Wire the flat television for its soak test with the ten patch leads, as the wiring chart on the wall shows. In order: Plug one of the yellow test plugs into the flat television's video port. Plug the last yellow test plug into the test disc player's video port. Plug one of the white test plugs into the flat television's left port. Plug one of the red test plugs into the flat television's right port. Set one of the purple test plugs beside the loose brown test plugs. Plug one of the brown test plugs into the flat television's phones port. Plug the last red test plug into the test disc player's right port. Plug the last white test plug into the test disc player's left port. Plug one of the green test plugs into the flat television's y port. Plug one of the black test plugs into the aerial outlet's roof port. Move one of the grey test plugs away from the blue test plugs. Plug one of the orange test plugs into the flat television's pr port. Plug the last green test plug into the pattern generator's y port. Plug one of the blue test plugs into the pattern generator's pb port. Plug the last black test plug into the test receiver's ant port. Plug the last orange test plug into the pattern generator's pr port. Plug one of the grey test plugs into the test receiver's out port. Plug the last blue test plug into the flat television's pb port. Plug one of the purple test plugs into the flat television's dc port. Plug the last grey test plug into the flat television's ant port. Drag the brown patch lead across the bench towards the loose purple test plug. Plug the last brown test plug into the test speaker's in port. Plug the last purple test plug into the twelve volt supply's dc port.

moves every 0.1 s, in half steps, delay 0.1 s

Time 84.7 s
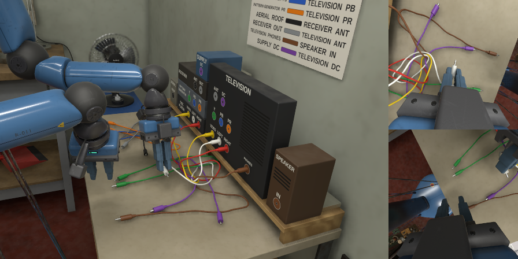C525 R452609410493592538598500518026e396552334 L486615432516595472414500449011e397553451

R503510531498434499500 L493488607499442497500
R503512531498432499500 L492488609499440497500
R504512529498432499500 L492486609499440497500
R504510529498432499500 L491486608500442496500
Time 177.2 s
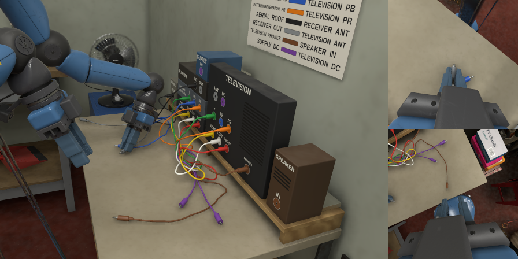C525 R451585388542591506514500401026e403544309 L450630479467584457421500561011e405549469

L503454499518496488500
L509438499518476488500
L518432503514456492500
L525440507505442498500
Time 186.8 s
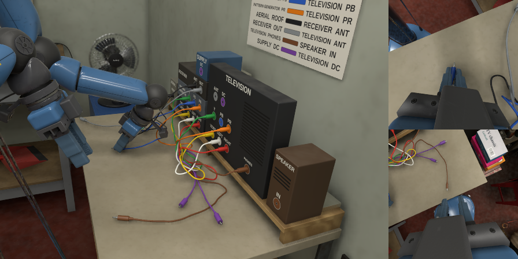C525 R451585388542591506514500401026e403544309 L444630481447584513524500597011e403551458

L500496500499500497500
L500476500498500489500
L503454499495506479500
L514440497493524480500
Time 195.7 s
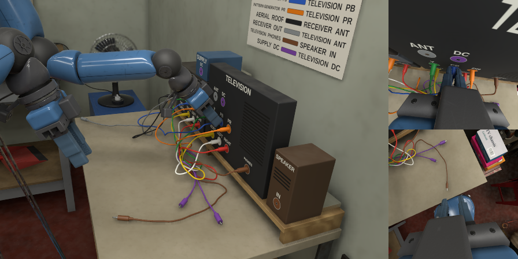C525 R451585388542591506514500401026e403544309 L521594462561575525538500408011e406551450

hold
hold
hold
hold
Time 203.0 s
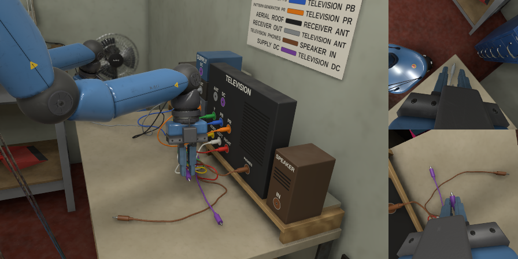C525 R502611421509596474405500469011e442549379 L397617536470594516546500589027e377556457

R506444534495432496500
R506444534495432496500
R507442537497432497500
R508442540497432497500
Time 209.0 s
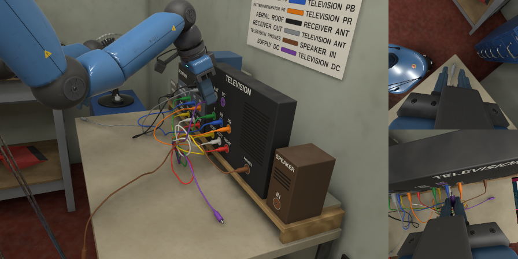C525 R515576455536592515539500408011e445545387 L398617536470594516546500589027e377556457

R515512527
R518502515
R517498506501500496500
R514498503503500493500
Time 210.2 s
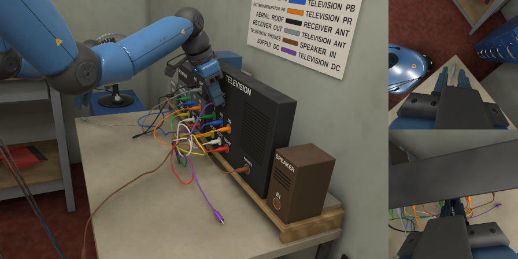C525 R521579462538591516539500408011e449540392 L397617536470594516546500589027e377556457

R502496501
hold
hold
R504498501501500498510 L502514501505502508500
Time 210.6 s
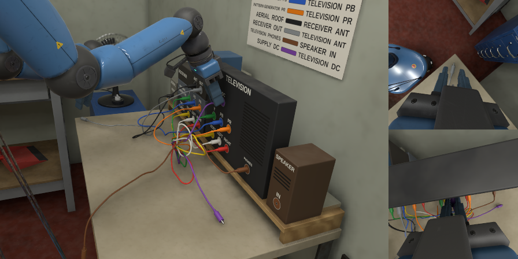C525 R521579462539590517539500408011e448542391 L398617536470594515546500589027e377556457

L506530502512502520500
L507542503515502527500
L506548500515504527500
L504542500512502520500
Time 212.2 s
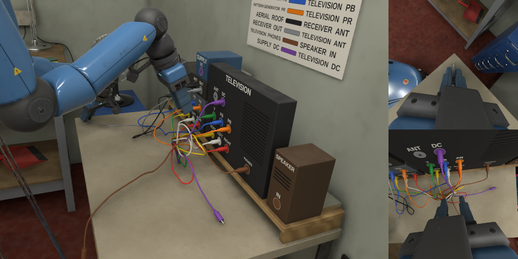C525 R496581446534592518546500411029e432553373 L399630536450582528549500587012e382555461

R428562436495488509500 L503452497490504481500
R428562436495488509500 L522438487488516480500
R430562437495486509500 L543434472489530485500
R431562435495486509500 L563442460494544493500
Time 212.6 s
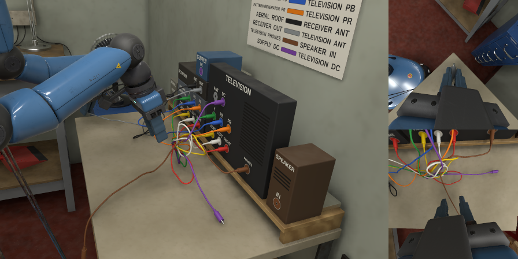C525 R481595432527595517554500416029e420556357 L401622535461589525553500585012e378556457

R431562435495488509500 L576452452500552500500
R432560437495488509500 L583458451503556503500
R433558440493488506500 L584460449503556503500
R444548451496490505500 L584460449503556503500
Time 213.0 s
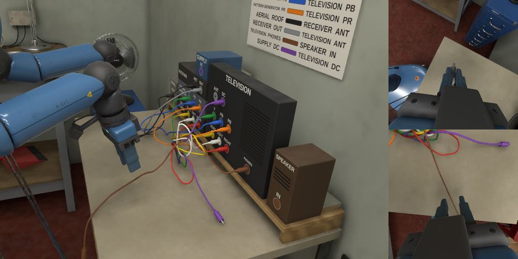C525 R465609417519597516562500422029e409555342 L417610525474590536581500559012e373556451

R461534463496492505500 L584460449504556501500
R479518481 L584460449504556501500
R493506495 L587458448504556501500
L589458447504556500500
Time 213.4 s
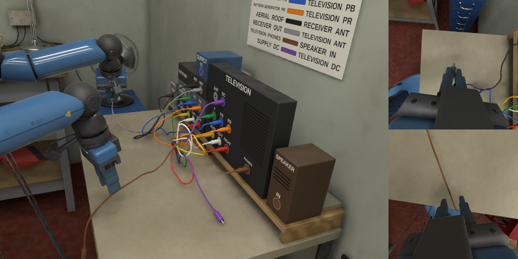C525 R456617409516598514567500426029e405553334 L435601514490588546598500521012e370556450

L587458446504556500500
L587458446504556500500
L588458444503556497500
L587458441503556497500
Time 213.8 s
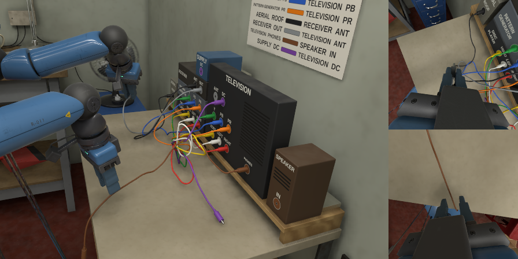C525 R456617409515598514567500426029e405553334 L454591502510586550598501479012e373556451

L587458441503556497500
L587458441503556497500
L586458443503556497500
L583458440503556497500
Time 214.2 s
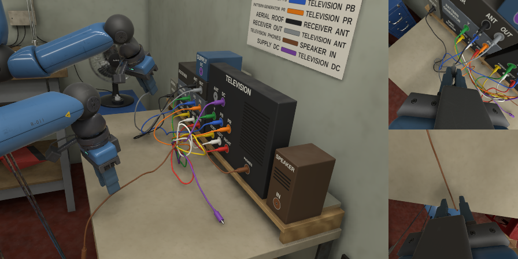C525 R456617409515598514567500426029e405553334 L473582489532584543580500440012e379556452

L583460440501554496500
L587466452501548496500
L588476465501542496500
L572492485501526498500
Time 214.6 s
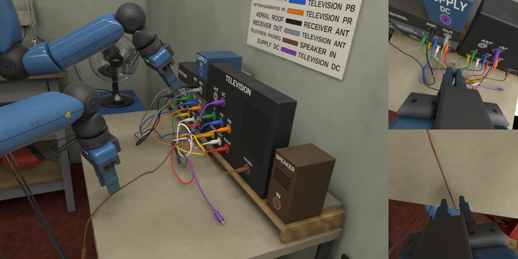C525 R456617409516598514567500426029e405553334 L492574477548583529550501413012e390555453

L552502503499510497500
L527504508499504497500
L507500505
hold
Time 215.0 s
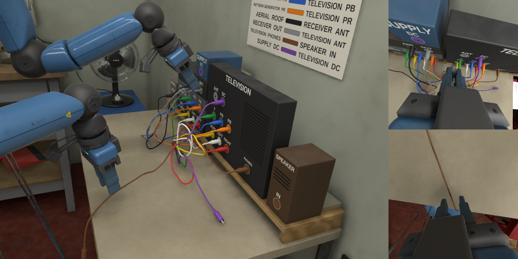C525 R457617409515598514567500426029e405553334 L504573476553582522538500408012e399553454

hold
hold
hold
hold
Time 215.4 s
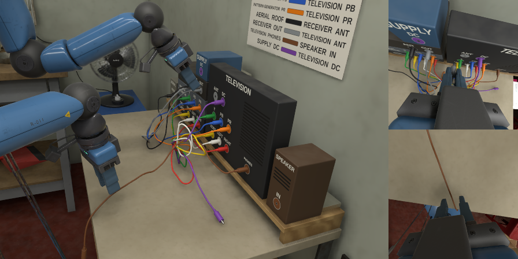C525 R456617409516598514567500426029e405553334 L504573476553582522538500408012e398553454

hold
hold
hold
hold
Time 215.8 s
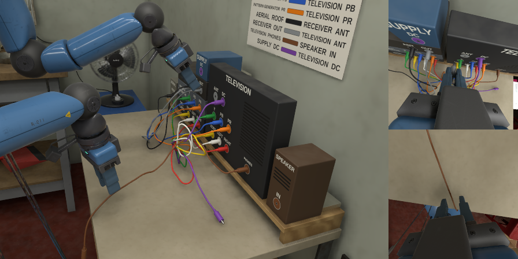C525 R456617409515598514567500426029e405553334 L504573476553582522538500408012e398553454

hold
hold
L500500500
hold
hold
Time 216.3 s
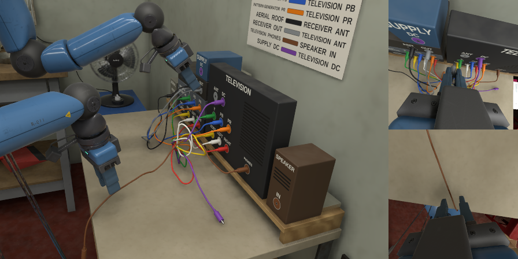C525 R456617409515598514567500426029e405553334 L504573476553582522538500408012e398553454

hold
hold
hold
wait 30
R501516498 L513510490
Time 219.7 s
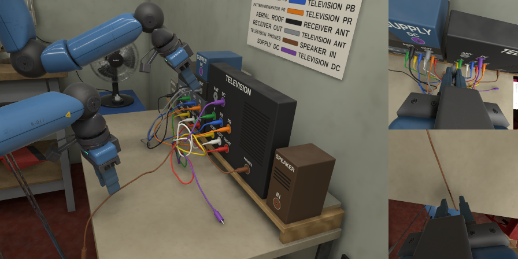C525 R456617409515598514567500426029e405553334 L504573476553582522538500408012e398553454

R501534498 L527522480500502500500
R500550500 L535524477
R500556500 L535522481500502500500
R500548500 L530514494500502500500
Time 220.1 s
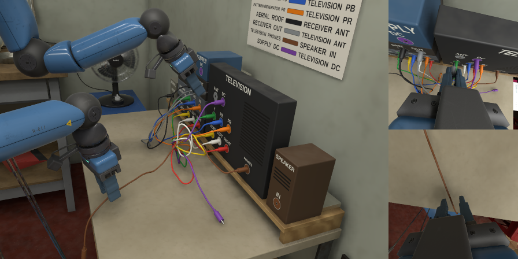C525 R456624409515598514567500425029e405554334 L509577473553582522538500407012e402552454

R500532500 L525504503
R498516499 L521498508
R498504499500500500470 L520496510
R500500500 L524496511501500496500
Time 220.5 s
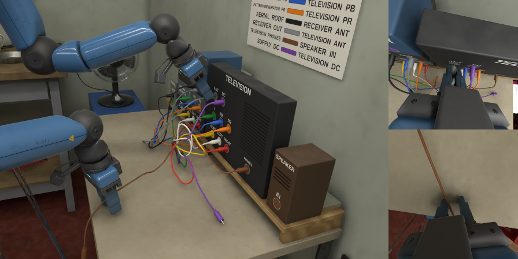C525 R456632409515598514567500425029e406554335 L515579472553582521537500407012e406550454

L529496513
L527496513
hold
L513496505
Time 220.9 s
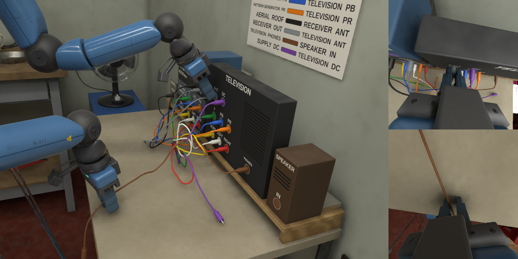C525 R456631409516598514567500426011e406554335 L516579473552583521537500407012e409549455

L506498502502500494500
L504498501
hold
hold
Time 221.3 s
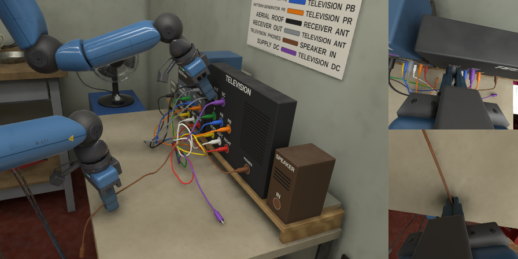C525 R456632409515598514567500425005e406554336 L516579473553582521537500407012e408550454

R500496500
R503474499500502500500
R504452500
R504436500500502500500
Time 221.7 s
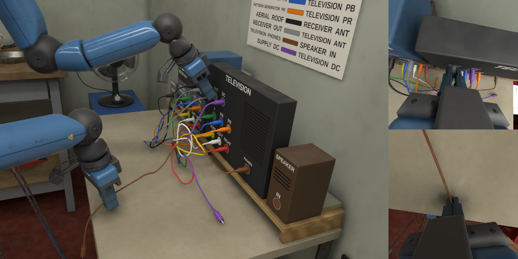C525 R456629409516598514566500425005e405554335 L516579473553582521537500407012e408550454

R504428500500502500500
R505428498500504500500
R510430497500506500500
R523434496499510502500
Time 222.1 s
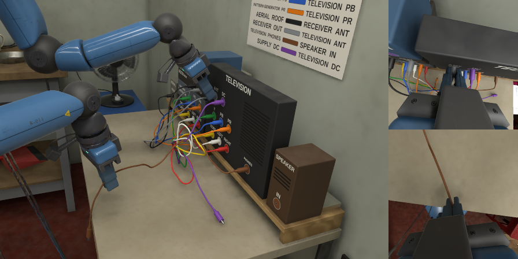C525 R457614409516598514565500424005e404553333 L516579473553582521537500407012e408550454

R538438495499516502500
R554450493498522499500
R563462492498526499500
R559472493500526500500
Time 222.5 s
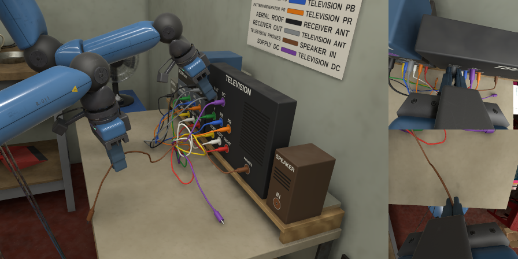C525 R465600407517598512555500417005e405554339 L516579473553582521537500407012e408550454

R548478493500522500500
R528488494498512499500
hold
hold
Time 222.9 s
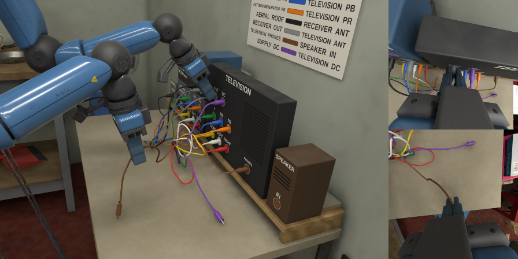C525 R475595406519598509542500409005e409556345 L516579473553582521537500407012e408550454

hold
R502500501
R502502501 L504498501501500498510
R511518500500504500500
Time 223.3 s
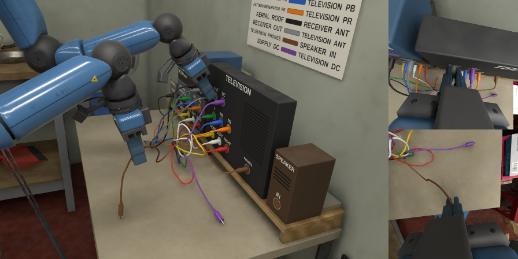C525 R475595406519598509542500409005e409556345 L516579473553582521537500407012e408550454

R519536501500508500500
R525546501500510500500
R527550502500510500500
R531552503501508498500
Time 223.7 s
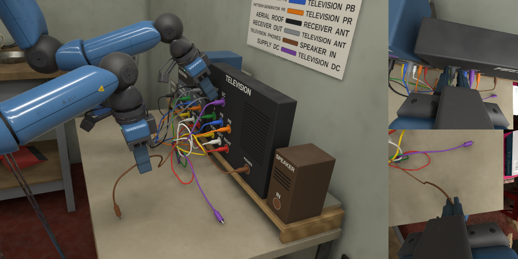C525 R479602406519598507537500407005e410556347 L517578473554582522537500407022e408550454

R533552504501508498500
R535550505502508501500 L500500500
R535550505500506500500 L498498499
R534546507501506498500 L485484494
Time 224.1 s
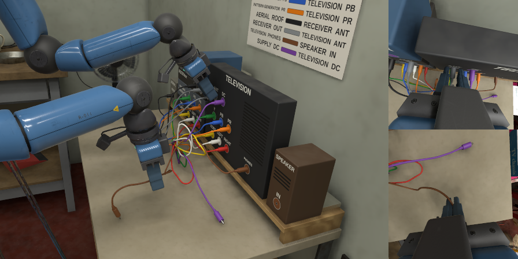C525 R486614407519598507531500405005e414556350 L517579473554582522537500407022e408550454

R530544505501506498500 L468468488500500500505
R528542504500504500500 L443464487499500502500
R526538506500504500500 L419472492499498504500
R522534504 L412496517496494505500
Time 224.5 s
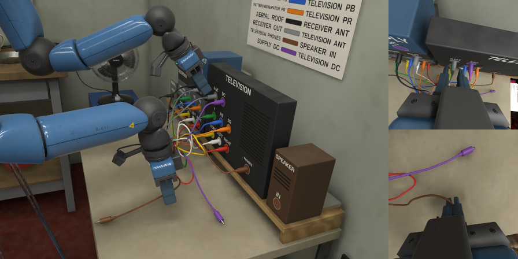C525 R493625408520598506528500404005e420556355 L510573471553582521537500407027e403552454

R520530503501502498521 L416522547495490507500
R514520503500502500500 L416536562496488509500
R506506502 L417538565496488511500
L418536563496488511500
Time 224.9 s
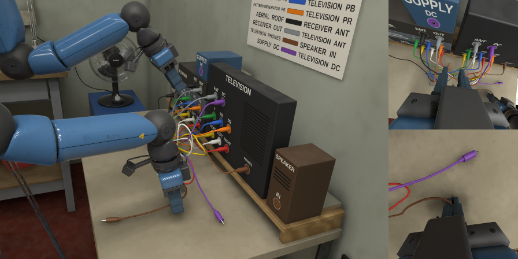C525 R497631409520598505526500403005e424556358 L490576479548585522543500410027e389555454

L417536560496490509500
L417536560496490509500
L417536560496488509500
L417536560495488509500
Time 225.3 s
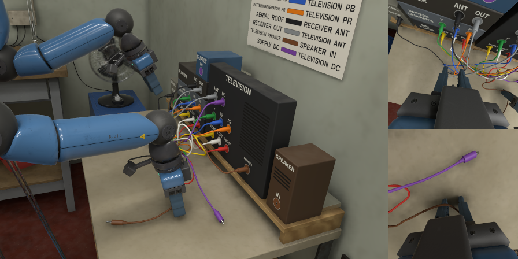C525 R497631409520598505526500403026e424556358 L472584493540589522550500413027e378556453

R500498500 L419536561495488509500
R500484500 L419536561496488509500
R500468500 L419534559496490509500
R500452500 L434528548495492507500
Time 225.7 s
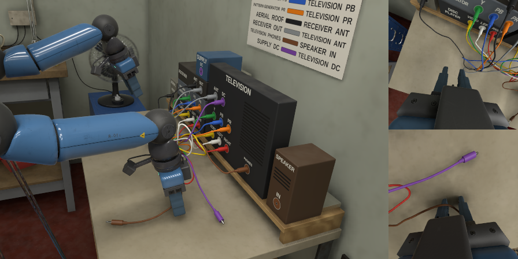C525 R497630409520598505526500403026e424556358 L454592507532592522557500418027e371556449

R500444500 L450520534498492506500
R500450500 L473510520
R500462500 L491504507499498502500
R500480500
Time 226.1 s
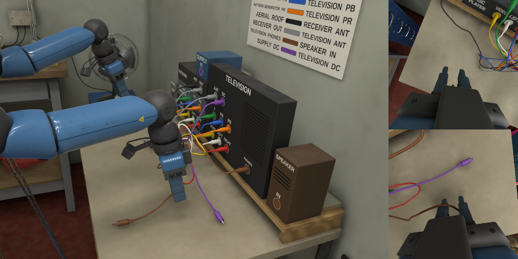C525 R497619409520598506526500403026e422556357 L443597515528594521561500421027e370556448

R500494500
hold
hold
hold
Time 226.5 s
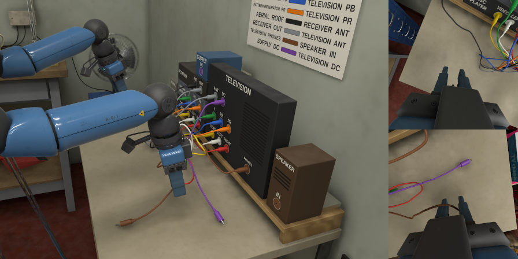C525 R497616409520598505526500403026e422556357 L443597515527594521561500421027e370556448

R519500495501512498512
R540502490501524496500
R561502487500536496500
R574504481500546496500
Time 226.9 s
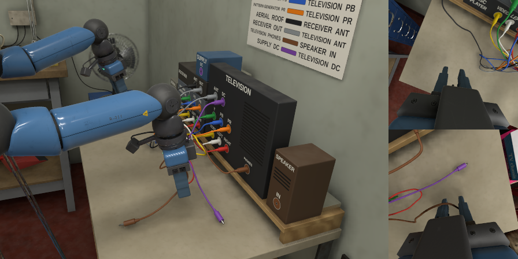C525 R502617408522598504517500401027e424556358 L443597515527594521561500421027e370556448

R578502481500548494500
R574502481498546493500
R560502484498538495500
R540500490500526496500
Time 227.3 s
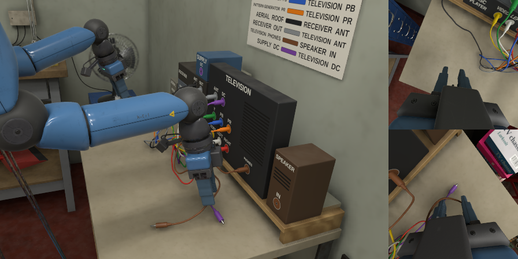C525 R518617404525597495482500402038e435553364 L443597515527594521561500421027e370556448

R519498495
R505498498501504498500
hold
R498500499
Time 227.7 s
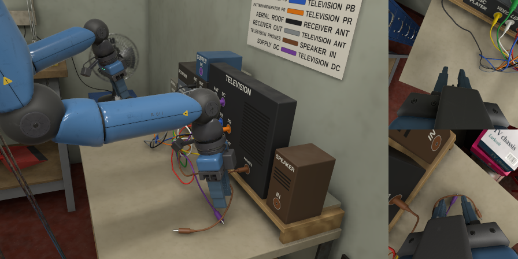C525 R524618402526596492470500405038e440552366 L443597515527594521561500421027e370556448

hold
R500500500
hold
hold
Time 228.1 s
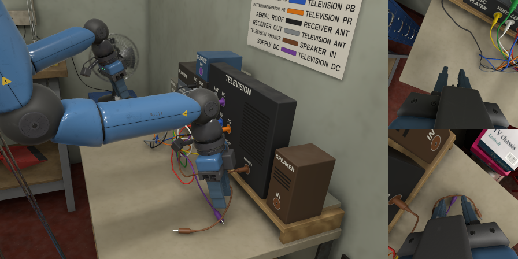C525 R523618402527596492470501405038e440552366 L443597515527594521561500421027e370556448

R481482505503500510500
R462462511505500519500
R449448510507500522500
R442444506505496519488
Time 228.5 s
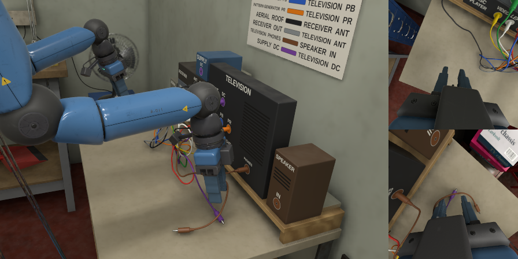C525 R520614403520598494469500405038e439552366 L443597515527594521561500421027e370556448

R445450494503482514500
R453464484500464504500
R472486485500448500500
R489502489498436499500
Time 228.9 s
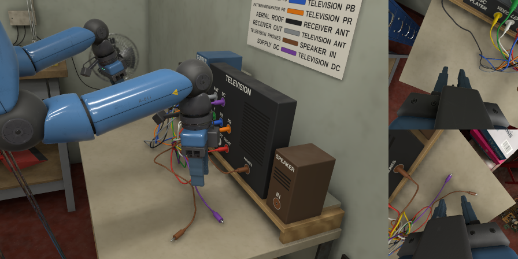C525 R508603403512599499483500401031e433554363 L443597515527594521561500421027e370556448

R498510493499432497500
R498512495501432498500
R498510495501430498500
R498510493501430496500
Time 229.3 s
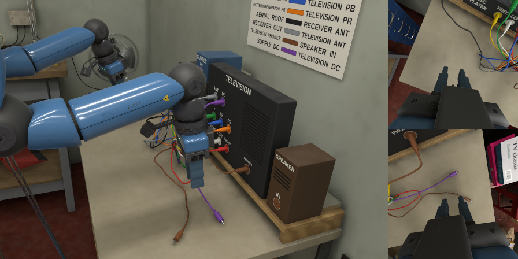C525 R507605401512599504533500406026e430555360 L443597515527594521561500421027e370556448

R496510494503432497500
R496510494503432497500
R496510494501430498500
R497512492501430498500
